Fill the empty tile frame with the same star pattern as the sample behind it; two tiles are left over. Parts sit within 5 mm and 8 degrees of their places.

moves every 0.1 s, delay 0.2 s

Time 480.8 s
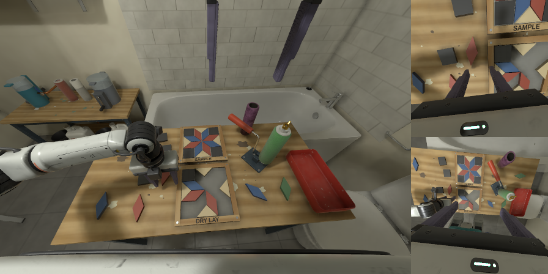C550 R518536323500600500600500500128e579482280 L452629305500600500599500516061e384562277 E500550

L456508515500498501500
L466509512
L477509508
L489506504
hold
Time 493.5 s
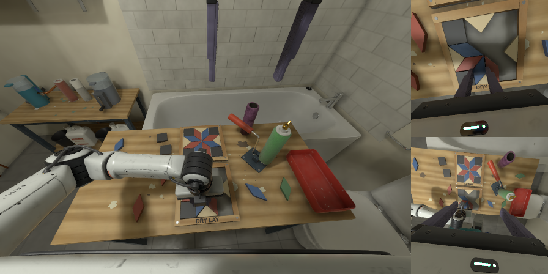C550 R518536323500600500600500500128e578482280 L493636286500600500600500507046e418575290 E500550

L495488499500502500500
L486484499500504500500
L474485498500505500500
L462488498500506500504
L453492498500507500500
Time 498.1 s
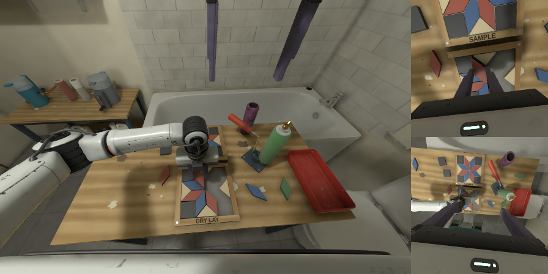C550 R518536323500600500600500500128e578482280 L491632310500600499600500507036e418566295 E500550

hold
hold
L500503500
L500507500
L500508500
L500506500
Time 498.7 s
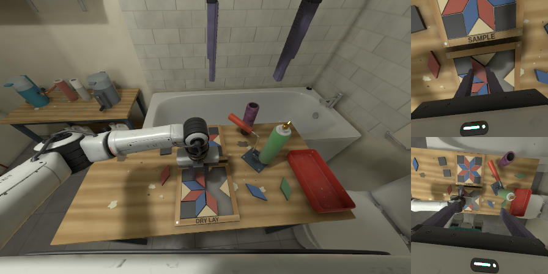C550 R518536323500600500600500500128e578482280 L491634310500600500600500507036e418567294 E500550

L500504500
L500503500
hold
hold
hold
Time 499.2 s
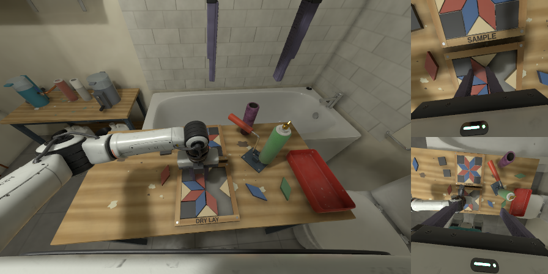C550 R518536323500600500600500500128e578482280 L491635310500600500600500507036e418568294 E500550

L500500500500500501510
L500500500500500501506
hold
hold
L498496501
L494488502500501500500
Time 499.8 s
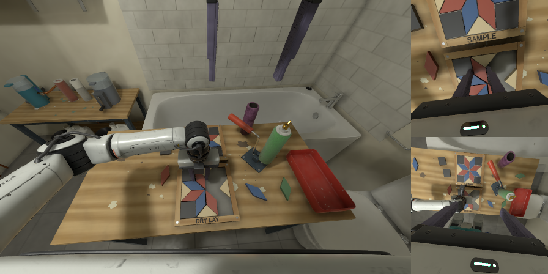C550 R518536323500600500600500500128e578482280 L491635310499600500600501507042e418568294 E500550

L484484507500503499500
L470485513500504499500
L459488518500505500503
L453492520500506500500
L451495521500507500500
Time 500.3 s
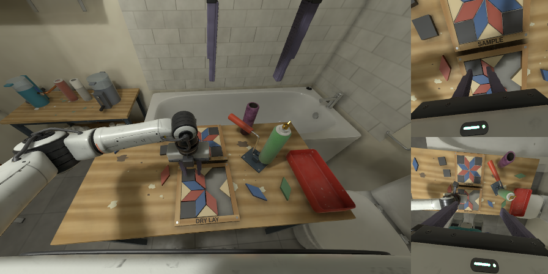C550 R518536323500600500600500500128e579482280 L479629315500600500600500502042e407563293 E500550

L450497521500507501500
L451498521500507501500
L451499522500508500500
L450500522500508500500
L450501522500508501500
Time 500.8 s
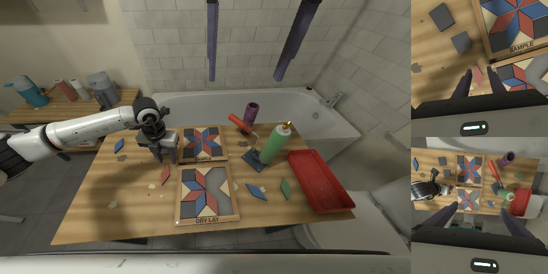C550 R518536323500600500600500500128e578482280 L452627327500600500599500488045e390557284 E500550

L451501521500509501500
L451501521500509500500
L450501521501508500500
L450502521501507500500
L451503521500507501500
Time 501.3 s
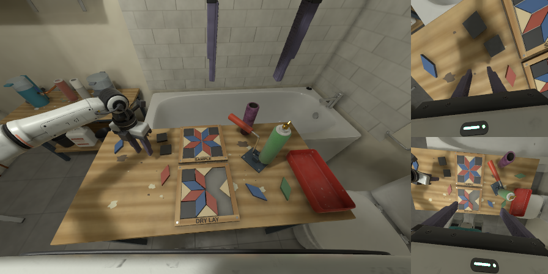C550 R518536323500600500600500500128e579482280 L422627339500600500596500471045e381553277 E500550

L451504522500507501500
L451505522500506500500
L451507521501505500500
L459509518501504501500
L470510513501503501500
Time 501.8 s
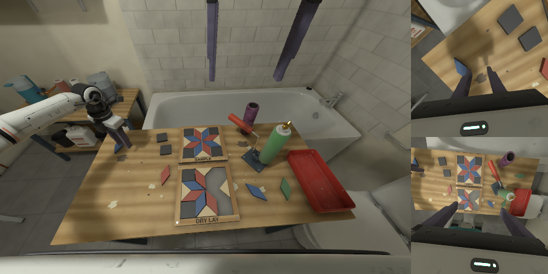C550 R518536323500600500600500500128e579482280 L397630350501600500592499462045e381552277 E500550

L482508508
L493504504
L499501501
hold
hold
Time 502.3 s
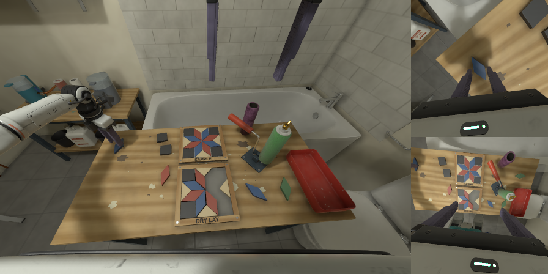C550 R518536323500600500600500500128e578482280 L388633354500600500591500459045e383553280 E500550

L500507500
L500513500500501500500
L500512501
L500507501500500500487
hold
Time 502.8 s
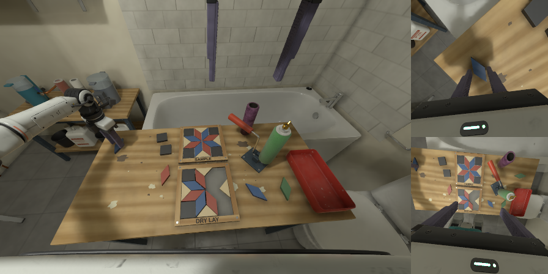C550 R518536323500600500600500500128e578482280 L388637354500600500591500458045e384555280 E500550

L500501500
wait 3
L500501499500500500495
hold
L501498499
L506488498500501500500
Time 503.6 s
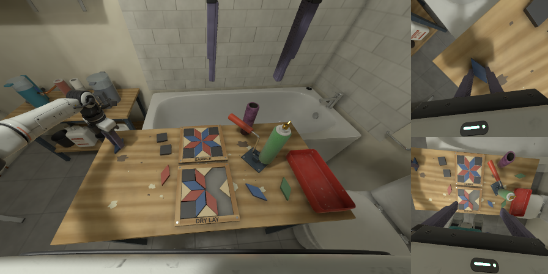C550 R518536323500600500600500500128e578482280 L388638354500600500591500459036e384555280 E500550

L513475496
L524471491500502500500
L534474486499503500500
L542480483499503500500
L547487482499503500500e498494499
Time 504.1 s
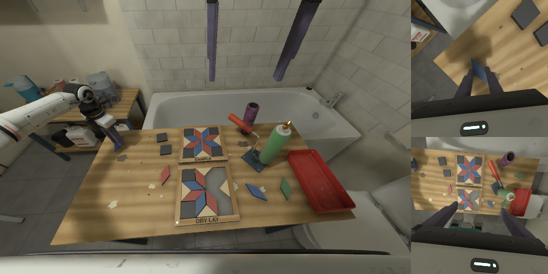C550 R518536323500600500600500500128e578482280 L396628351500600501590501456036e380551277 E500550

L550493481499503499500
L551497481499503499500
L551501480499504500500
L551502480500505500500
L551503481500505499500
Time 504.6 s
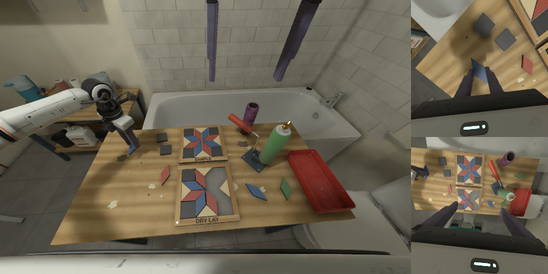C550 R518536323500600500600500500128e578482280 L425623339499600500587501450036e382551279 E500550

L550504481500504499500
L550504480499504500500
L550503480499504500500
L550502481500504499500
L550502480500504499500
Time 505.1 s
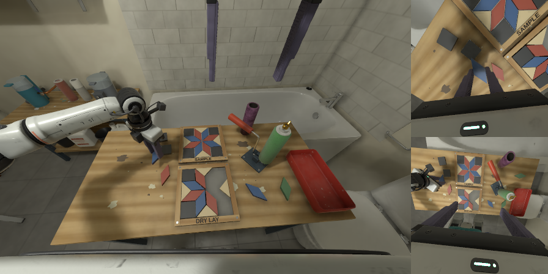C550 R518536323500600500600500500128e578482280 L450625330499600500583501444036e392555286 E500550

L550502480500504499500
L551503481500504500500
L551504481500503500500
L549505481500503499500
L545507483500503499500
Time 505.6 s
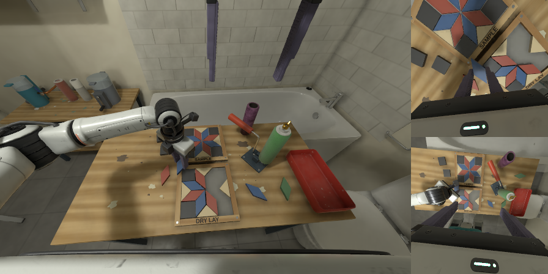C550 R518536323500600500600500500128e578482280 L478626319499600500578500438036e410560295 E500550

L540510485
L531510488500501500500
L521509492
L511505496500501499500
hold
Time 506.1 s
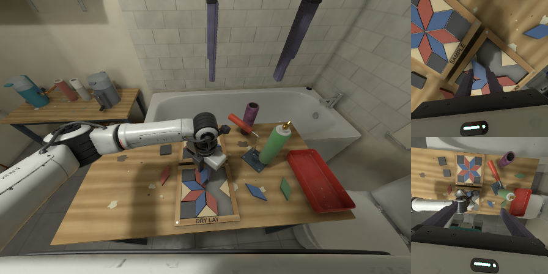C550 R518536323500600500600500500128e578482280 L499631311499600500576500435036e427564298 E500550

hold
hold
hold
L500504500
L500507500
L500507500
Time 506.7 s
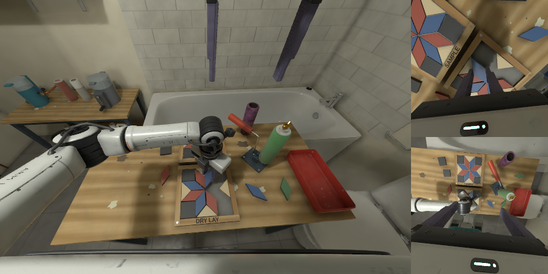C550 R518536323500600500600500500128e578482280 L501632311500600500576500435036e427564298 E500550

L500505500
L500506500
L500504500
hold
hold
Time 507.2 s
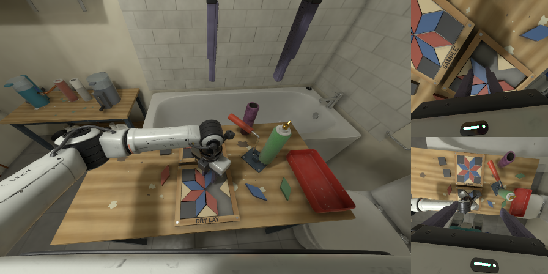C550 R518536323500600500600500500128e578482280 L501635310500600500576500435036e427566297 E500550

hold
L500500501500500500510
L500500501500500500506
hold
hold
hold
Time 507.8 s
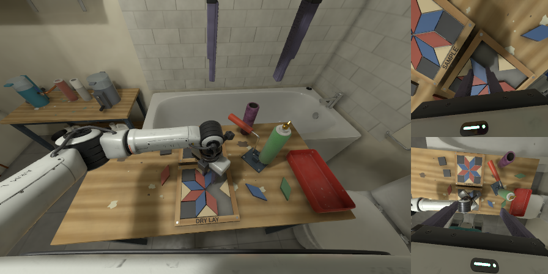C550 R518536323500600500600500500128e578482280 L501636311500600500576500435042e427566297 E500550

hold
L498496501500501500500
L495488503500503500500
L488484510500505500500
L479485519500507500500
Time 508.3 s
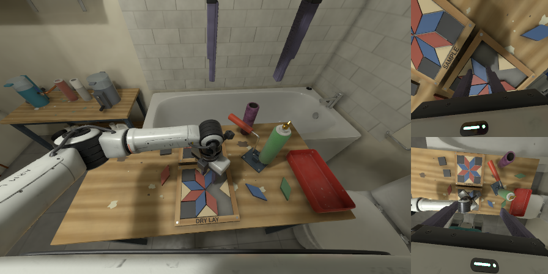C550 R518536323500600500600500500128e578482280 L500632312500600500574500432042e426564298 E500550

L471489528500509500520
L465491534500510500500
L461494536500511501500
L460496536500511501500
L460498536500512500500
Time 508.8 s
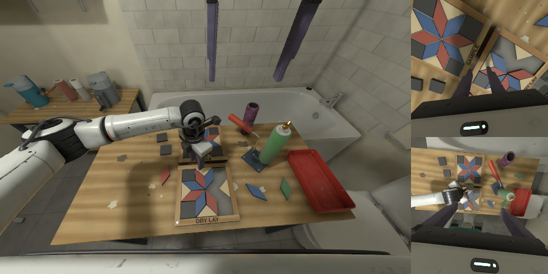C550 R518536323500600500600500500128e578482280 L482627328500600500560500420062e415558297 E500550

L460500537500513500500
L461502537500512500500
L461503537501512500500
L461504536501512500500
L460505536501511501500
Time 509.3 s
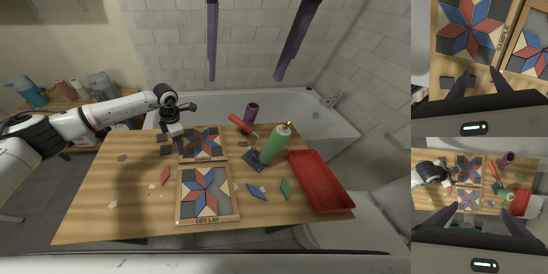C550 R518536323500600500600500500128e578482280 L462627346500600500542499409062e407554296 E500550

L462507535501509501500
L466508533500508500500
L472509527500507500500
L481509519501505500500
L489507510
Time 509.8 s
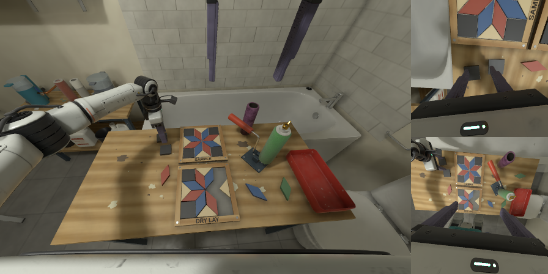C550 R518536323500600500600500500128e578482280 L441632365500600499526499403062e411553297 E500550

L496503504501501501500
L500501501
hold
L500500500
hold
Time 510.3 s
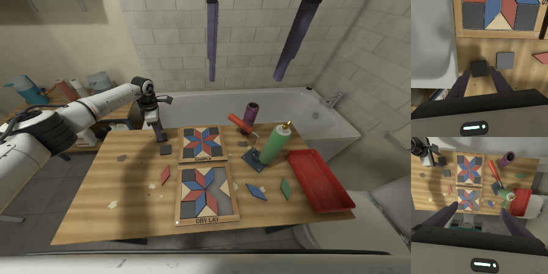C550 R518536323500600500600500500128e578482280 L440633367500600500524500403062e413553298 E500550

hold
L500507500
L500513501
L500512500
L500506500500500500487
L500503500
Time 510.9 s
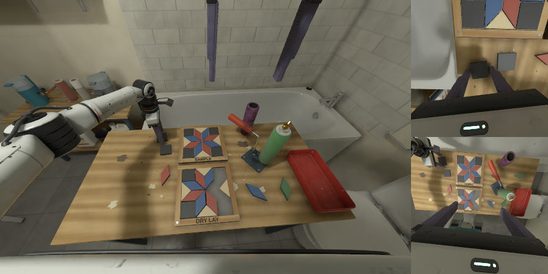C550 R518536323500600500600500500128e578482280 L440637367500600500524500403062e414555298 E500550

hold
L500501500
hold
hold
hold
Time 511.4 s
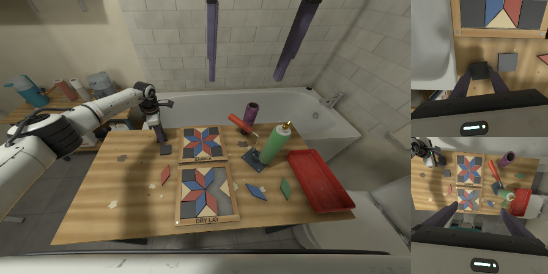C550 R518536323500600500600500500128e578482280 L440638367500600500524500403053e414555298 E500550

L500500500500500500495
L500498500
L505488497
L511476493
L518470487500501500500
L525472481500502499500
L532476477500503500500
L536482474499503500500
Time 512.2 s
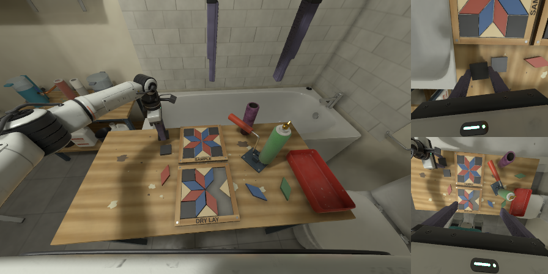C550 R518536323500600500600500500128e578482280 L447626362500600501523501403053e409551297 E500550

L541487472499503500500
L543492470499503500500
L544496469499503500500
L544499469499503499500
L544503469500503499500
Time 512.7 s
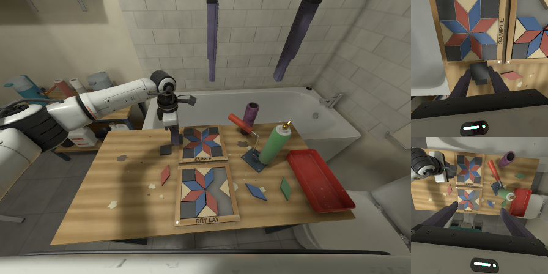C550 R518536323500600500600500500128e578482280 L469620346499600500517501402053e412550298 E500550

L544506469500503500500
L544508469500503500500
L543510470499503500500
L541512471499503499500
L538513473500503499500
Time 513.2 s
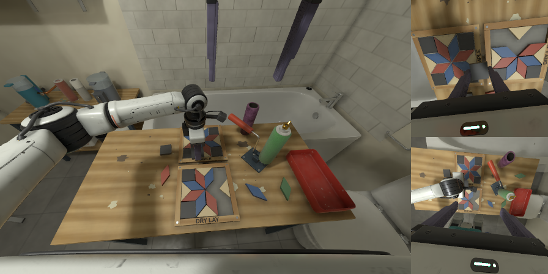C550 R518536323500600500600500500128e578482280 L496624328499600500511500401053e424554301 E500550

L534513477
L529513480500502500500
L521512485
L514509490
L507504495
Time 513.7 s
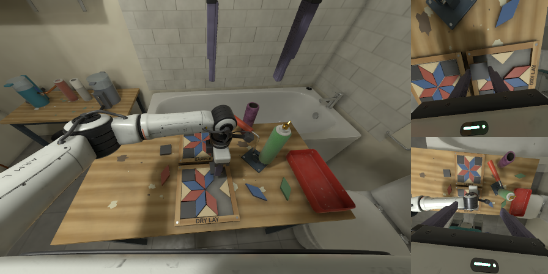C550 R518536323500600500600500500128e578482280 L511631317499600500508500400053e438558301 E500550

hold
hold
L500503500
L500507500
L500509500
L500508500
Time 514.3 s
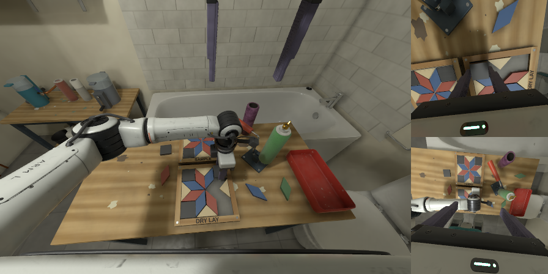C550 R518536323500600500600500500128e578482280 L512633316500600500508500400053e439560300 E500550

L500506500
L500504500
hold
hold
hold
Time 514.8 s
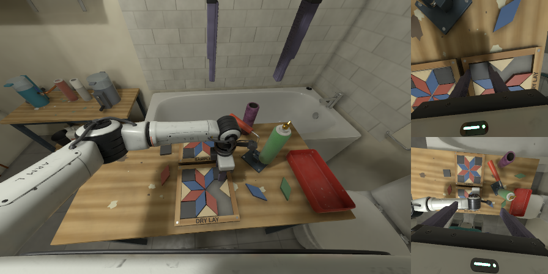C550 R518536323500600500600500500128e578482280 L512636316500600500508500400053e440561300 E500550

L500500500500501500510
L500500500500501500506
hold
hold
hold
hold
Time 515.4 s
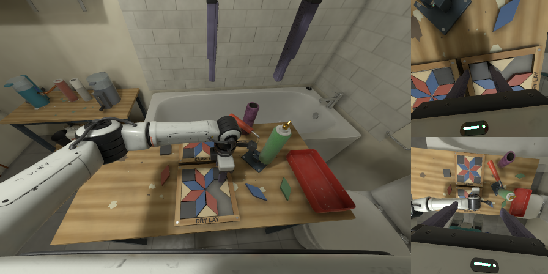C550 R518536323500600500600500500128e578482280 L512636316500600500507500400058e440561300 E500550

L498495501
L495487503500499500500
L486482507
L474483513500499500500
L463487518500498500503
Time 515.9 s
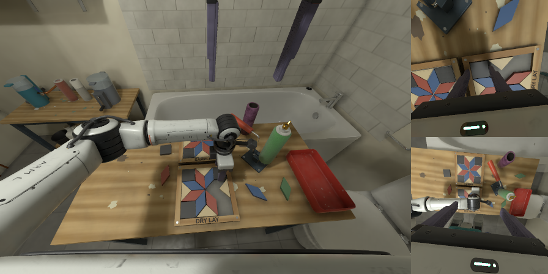C550 R518536323500600500600500500128e578482280 L509632318500600500508500400059e436559301 E500550

L456490521
L453494523499499500500
L452497524499498500500
L452500524500498500500
L452502524500498500500
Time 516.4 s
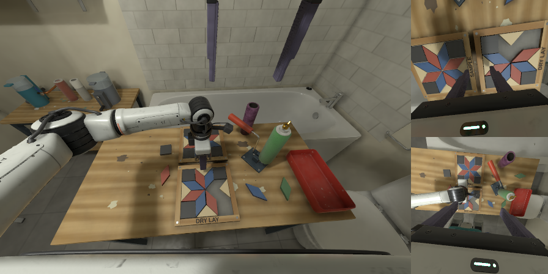C550 R518536323500600500600500500128e579482280 L489627328500600500510500401062e417555299 E500550

L452504523500498501500
L452506524500498501500
L454508523
L458509520500499500500
L466510516
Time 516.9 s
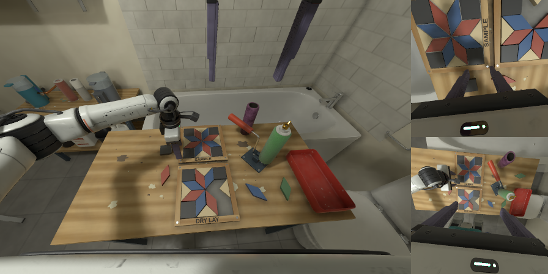C550 R518536323500600500600500500128e578482280 L462629341500600500514500401062e403553294 E500550

L477509512501499500500
L486507507
hold
hold
hold
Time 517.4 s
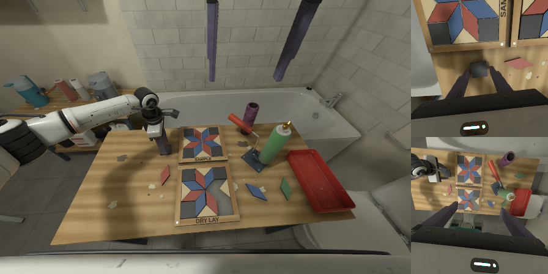C550 R518536323500600500600500500128e578482280 L448633347501600500515500401062e399554292 E500550

hold
hold
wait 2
L501507500
L501513500
L500512499
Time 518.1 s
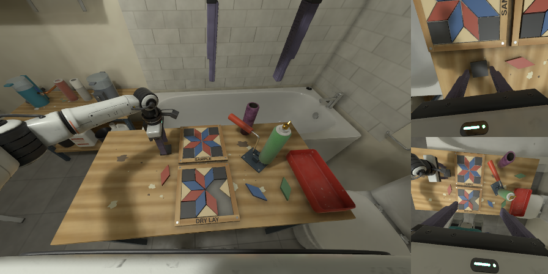C550 R518536323500600500600500500128e578482280 L449633348500600500515500401062e399554292 E500550

L499506500500499500487
L499503500
hold
L500501500
hold
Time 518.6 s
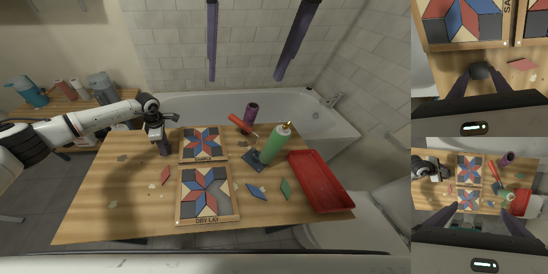C550 R518536323500600500600500500128e578482280 L449638347500600500516500401062e400556291 E500550

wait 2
L500500500500500500495
L501498499
L505486495
L510474491500501500500
L517471484
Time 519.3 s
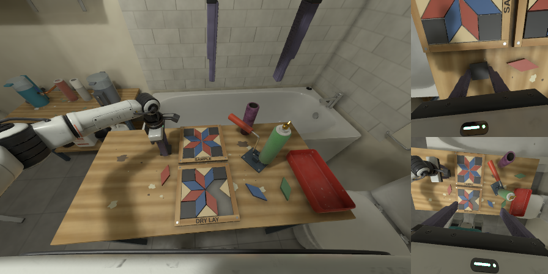C550 R518536323500600500600500500128e578482280 L449636346500600500516500401053e399555291 E500550

L524476477499501501500
L530485471
L534494467499501500500
L536500465
L537504463500502499500
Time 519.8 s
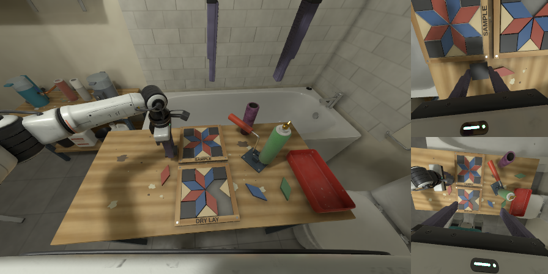C550 R518536323500600500600500500128e578482280 L463625333500600500514500401053e400552293 E500550

L539505462
L539504462499502500500
L539502463
L538502463500501500500
L538501462500502500500
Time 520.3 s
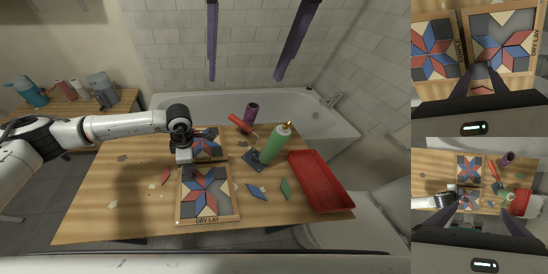C550 R518536323500600500600500500128e578482280 L486627311500600500511500401053e411557297 E500550

L539499462
L538499464500501499500
L536501465500501499500
L532504468499502499500
L528507473
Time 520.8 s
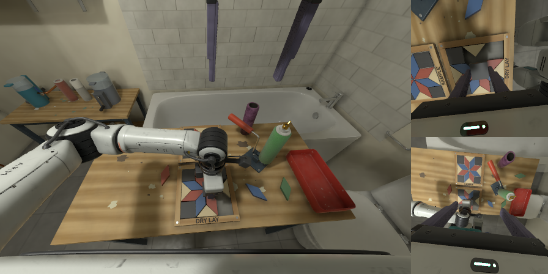C550 R518536323500600500600500500128e578482280 L505627293500600500509501400053e430561299 E500550

L520510481
L513510487
L507506494
L502502498
hold
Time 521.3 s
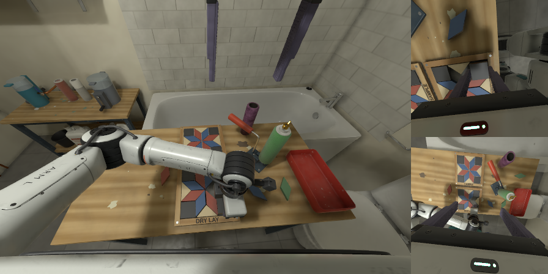C550 R518536323500600500600500500128e578482280 L515632283500600500508500400053e441565298 E500550

hold
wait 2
L500503500500500501500
L500507500
L500508500
L500508500
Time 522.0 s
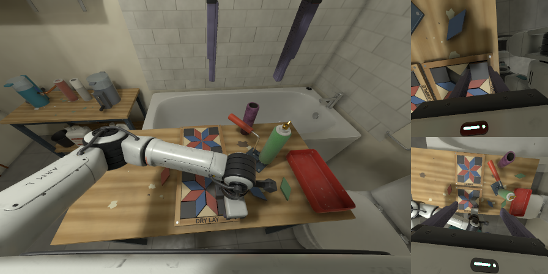C550 R518536323500600500600500500128e578482280 L515633283500600500508500400053e441566298 E500550

L500506500
L500504500
hold
hold
hold
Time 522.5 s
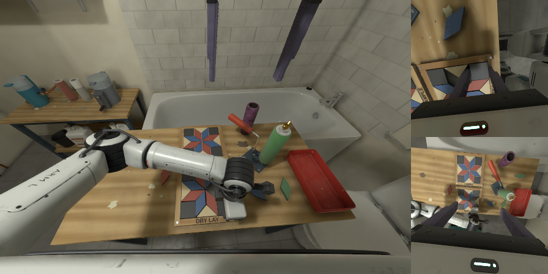C550 R518536323500600500600500500128e578482280 L515636283500600500508500400053e441567297 E500550

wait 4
Re501504503
Re504512510
Re505517514
Re504519515
Re502520515
Re501520514
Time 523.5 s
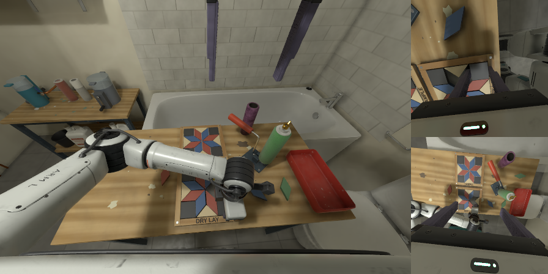C550 R518536323500600500600500500128e580488285 L515636283500600500508500400053e441567297 E500550

Re500515510
hold
hold
hold
L500500500500500500510
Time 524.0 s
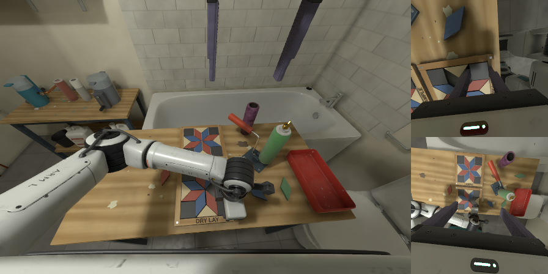C550 R518536323500600500600500500128e580494290 L515636283500600500508500400053e441567297 E500550

L500500500500500500506
hold
hold
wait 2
L498496501500498500500
L494488503500492500500
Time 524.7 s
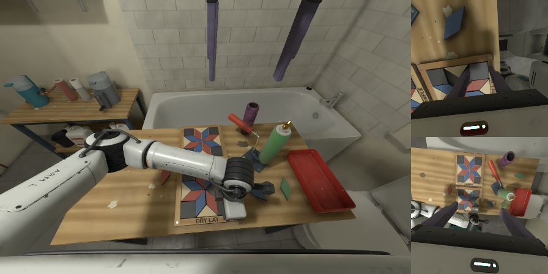C550 R518536323500600500600500500128e580494289 L515636283500600500508500400059e441567297 E500550

L486483507500487500500
L476482513500483500500
L467486517500482500487
L460490521500482500500
L456493524500482500500
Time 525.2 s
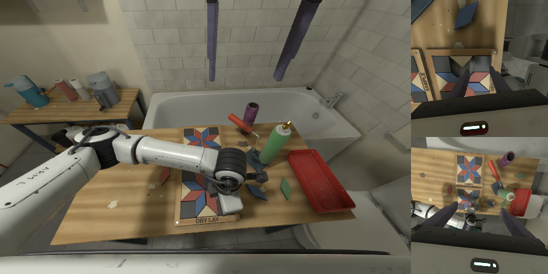C550 R518536323500600500600500500128e580494289 L505628288500600500532500405059e430564298 E500550

L454497525500481501500
L453500525500481501500
L452502525500482501500
L452504525500482501500
L454507525500482500500
